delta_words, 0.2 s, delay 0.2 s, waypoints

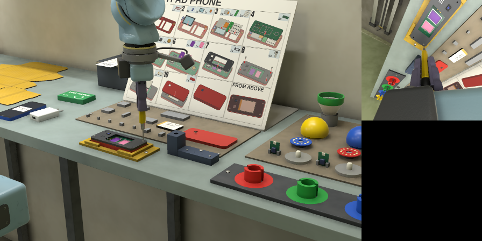R -83 324 1003, -1 100 -1, -21 1 98, 12. Base. Camera 421, -1 34 94, 100 2 0

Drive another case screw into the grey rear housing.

R left 2 down 4 cw 19 close 12
